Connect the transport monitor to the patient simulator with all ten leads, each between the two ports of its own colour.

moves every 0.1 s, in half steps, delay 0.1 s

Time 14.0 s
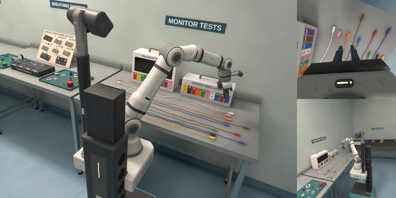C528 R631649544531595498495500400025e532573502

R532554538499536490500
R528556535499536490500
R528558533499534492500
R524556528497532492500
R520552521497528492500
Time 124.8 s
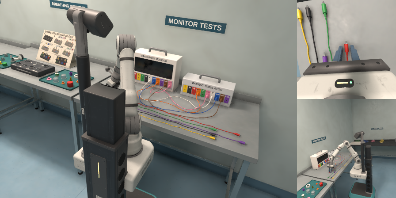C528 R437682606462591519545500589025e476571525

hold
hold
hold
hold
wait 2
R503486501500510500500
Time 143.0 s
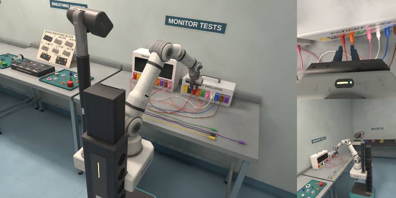C528 R592661598523590536585500447025e521573516

R510486417500538500500
R512492416498538501500
R515494417498538501500
R517496417500538500500
R516500415500536500500
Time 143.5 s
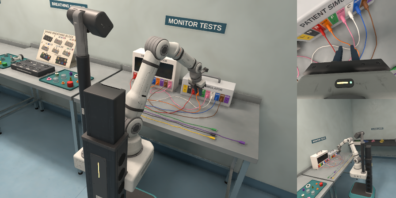C528 R596658575534590526561500421025e514567505

R516504415498536501500
R517506417498538501500
R517506417498538501500
R517508417500538500500
R519510416499538498500
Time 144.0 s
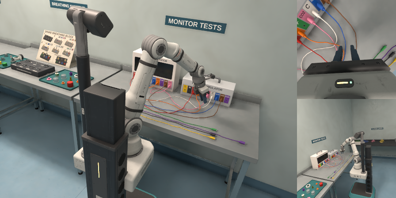C528 R601660552540591513530501405025e511564497

R519512416497538499500
R517516418498536501500
R517518418500536500500
R517520418500538500500
R515524419498538501500
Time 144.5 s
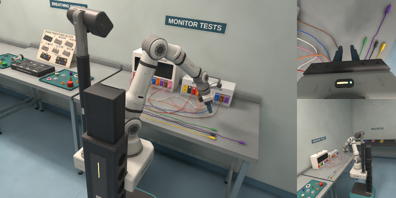C528 R606664529542591499495501400025e511563493

R515530425498536501500
R514534434500534500500
R510536446500530500500
R505534465498524501500
R503526482497516499500
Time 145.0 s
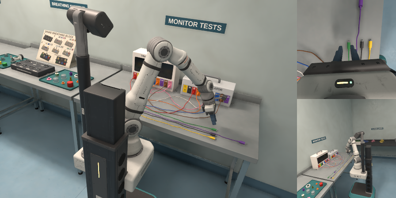C528 R609673512539591486464501407025e516565492

R502514493
hold
hold
R501514502
R501528502500502500500
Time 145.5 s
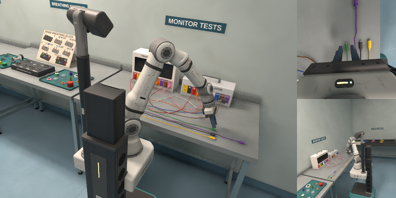C528 R609676510539590483460500408025e519566493

R500530500
R498524501
R498516501
R500510500
hold
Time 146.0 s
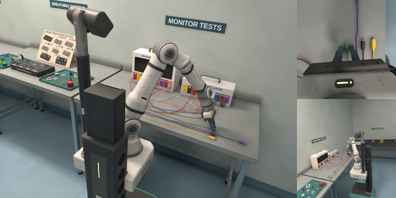C528 R609682511539591482459500409025e523567494

hold
R500502500500500500475
hold
hold
hold
hold
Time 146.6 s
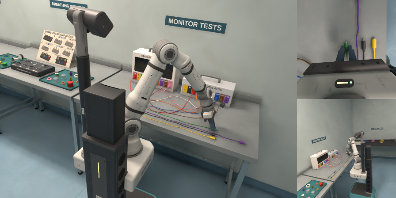C528 R609683511539590483459500409012e523567495

hold
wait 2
R504484505501490502500
R509466516501478502500
R515456533500470500500
R522456548500466500500
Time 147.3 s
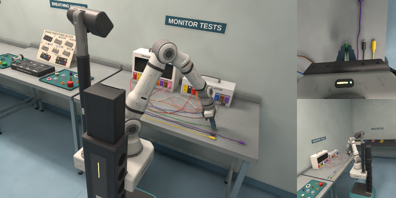C528 R610679512540591486466500406011e521567494

R528460560500462500500
R529466568500462500500
R529472575502462499500
R529478577502462499500
R526482578502462499500
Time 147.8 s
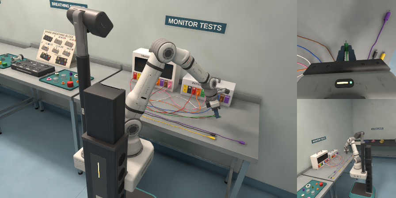C528 R617669529542591500500500400011e521567496

R522484579500462500500
R518486580500462500500
R512488582502462499500
R502492582502462499500
R491494581500462500500
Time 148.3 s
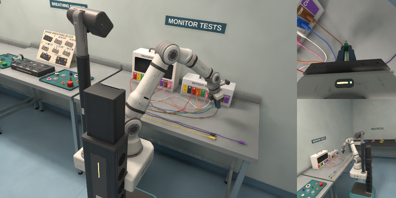C528 R623665551539591515535500406011e527571502

R480496580500462500500
R469498578502462499500
R461500572502462499500
R455504568500462500500
R453510568500462500500
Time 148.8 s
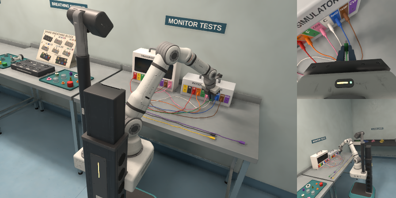C528 R616664572532591528566500425011e528573508

R455514568501464502500
R464518564501466502500
R478522560502468499500
R492522547502474499500
R501518534500482500500
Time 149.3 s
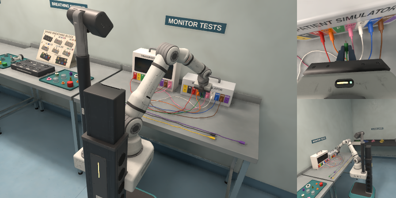C528 R606668590521591537587500450011e529576515

R503510516
hold
R499500498
hold
R500500500
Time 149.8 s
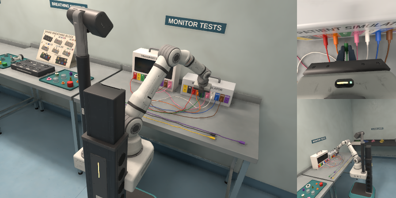C528 R606671594518591538590500457011e531579518

hold
R504500505
R509502516
R511502520
R508500516
R506498513
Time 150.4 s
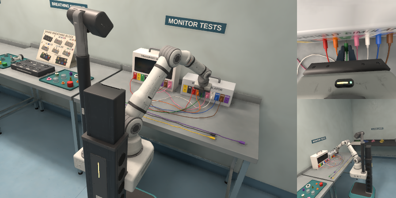C528 R607671597518591538590500457011e533580519

R506500513
R506500513
R507500515
R508500518
R511500520
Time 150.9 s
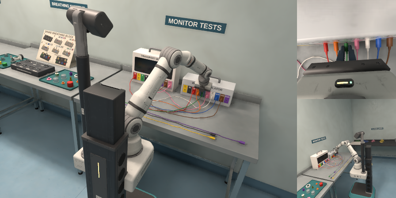C528 R608671599518591537590500457011e534582521

R508500518504500499500
R508500518
R506500513
R502500506
R500500500
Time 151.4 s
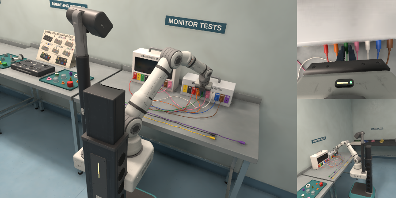C528 R609671600517591537591500458011e535583522

hold
R500500500
hold
hold
R500500500500500500514
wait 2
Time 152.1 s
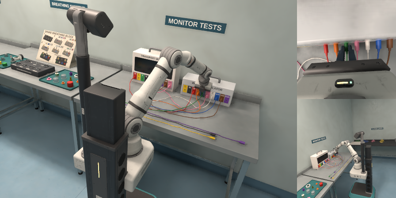C528 R609671600518591538590500457012e534582521

hold
hold
hold
R499490496
R494470489
R477458482500496500500
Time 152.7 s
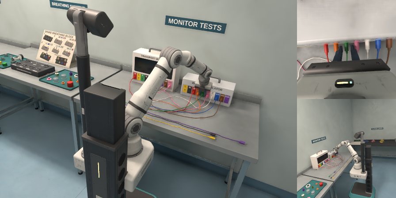C528 R609670600518591538590500457025e534582521

R451458480500490500500
R425464485500484500500
R404474490500478500500
R395482495500476500500
R392488498500476500500
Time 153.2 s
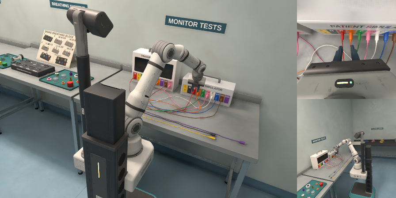C528 R590661595513590541595500470025e523573514

R391490500498476501500
R389492503499474503500
R389496503501474502500
R391498502500476500500
R390496505500476500500
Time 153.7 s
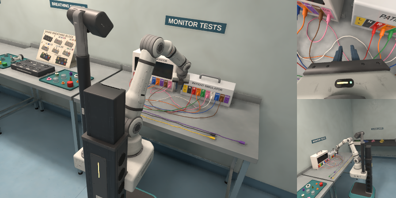C528 R560659596503590542600500493025e508565506

R391498507501474502500
R390500505501474502500
R390500505498476501500
R391500507498476501500
R392502506501474502500
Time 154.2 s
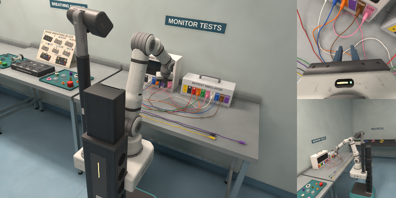C528 R530659597494591542599499516025e497562501

R392504506501474502500
R391504507501476502500
R391504507501476502500
R392504506500476500500
R391504509500476500500
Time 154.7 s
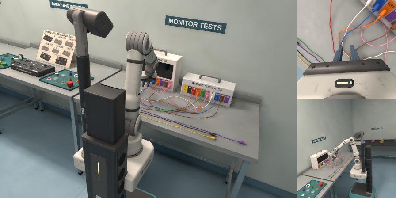C528 R501660599484591539592500538025e491561498

R391506509501474502500
R392508506501474502500
R391508507500476500500
R391508509498476501500
R391510509499474503500
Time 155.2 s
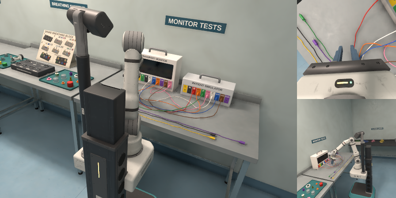C528 R471662600476591535581499558025e486561500

R393512508501474502500
R393512508501476502500
R392512510501476502500
R393516508500476500500
R393516508500476500500
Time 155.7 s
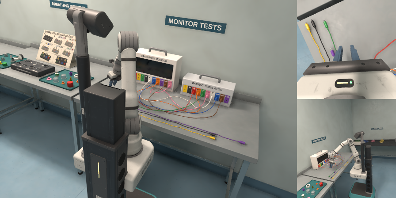C528 R441665602468591528565500576025e479563508

R394518510501474502500
R400522510501476502500
R408526507501478502500
R426528505501482502500
R449530504500486500500
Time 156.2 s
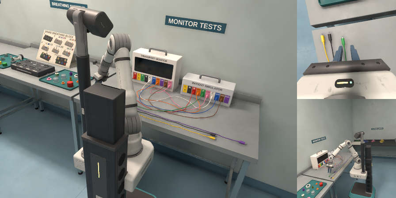C528 R414671604463591520547500588025e469569519

R472524503500492500500
R488512502501496502500
hold
hold
hold
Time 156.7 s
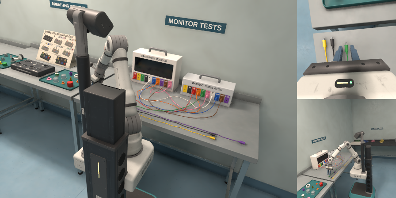C528 R409675605462591518542500591025e465572524

R501514497
R503530497500498500500
R502532499
R502524499
R501516497
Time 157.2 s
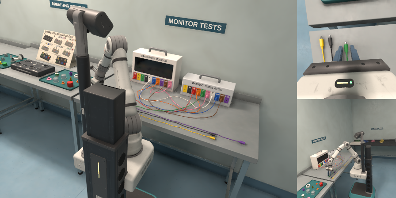C528 R409681604462591518542500591025e464573526

R500510500
hold
R500502500500500500475
hold
hold
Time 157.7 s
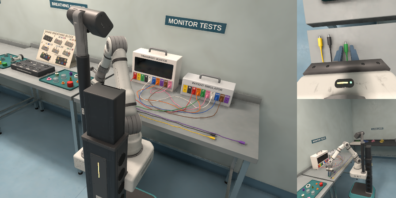C528 R409682604462590518542499591017e464574527

hold
hold
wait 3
R503482501500510500500
R510462505500522500500
R527446512500532500500
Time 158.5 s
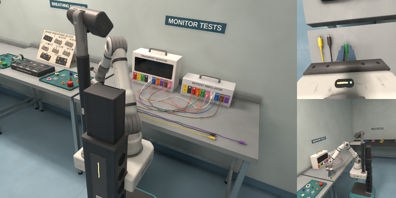C528 R410681604462591519544500590011e464573526

R544444519500536500500
R561448524500538500500
R572456527500538500500
R577468529499538498500
R580474531499538498500
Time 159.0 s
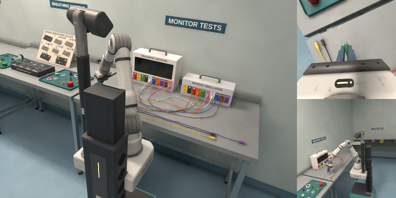C528 R423668610470590530571500571011e470568518

R582480532500538500500
R584484531500538500500
R583488534499538498500
R583492536501538497500
R583496536502538499500
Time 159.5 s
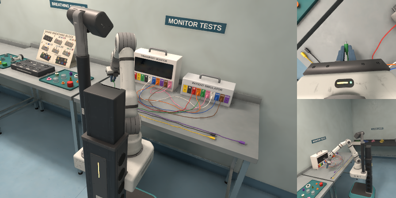C528 R445662618482591538591500541011e476566516

R583498536500538500500
R581502536499538498500
R580504539499538498500
R579508541502538499500
R579512541502538499500
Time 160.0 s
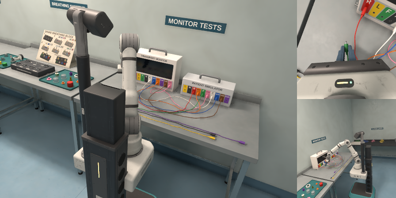C528 R468662629497591542600500506011e480568522

R576516545500538500500
R572518546500538500500
R564522546499536498500
R550522544501534497500
R536522539502526499500
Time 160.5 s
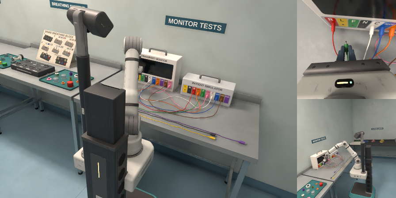C528 R487667641512591540596500471011e484575533

R524518528500518500500
R511510515
hold
R499500498502500499500
R499498498
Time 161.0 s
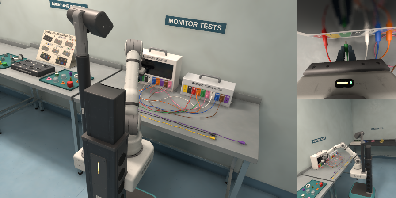C528 R493671647518591538591500458011e485580541

hold
R501500502
R505500509
R510502518
R511502520
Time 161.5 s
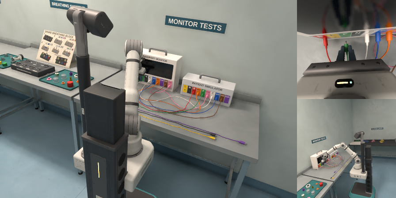C528 R494671648518590539590500457011e485580541

R509500514
R506498511
R506498511
R506498513
R506498513
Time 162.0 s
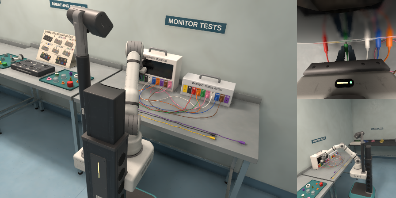C528 R496671652518591538591500458011e486583544

R509498514
R509498516
hold
hold
R504498505
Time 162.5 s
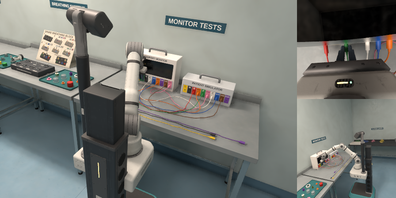C528 R496671653517591537591500458011e486584546

R499498498
R499498496
hold
hold
R499498498
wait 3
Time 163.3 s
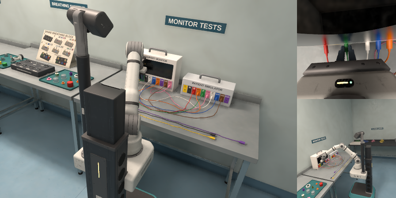C528 R496671653518590539591500458011e486583545

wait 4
R500498500500500500514
hold
hold
hold
R499500498
hold
R499496498
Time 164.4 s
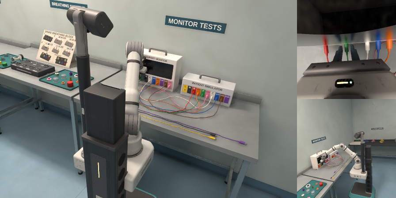C528 R496671653518590539591500458025e486583545

R497478491
R491462480500498500500
R482456470500490500500
R473462463500480500500
R463470453498470501500
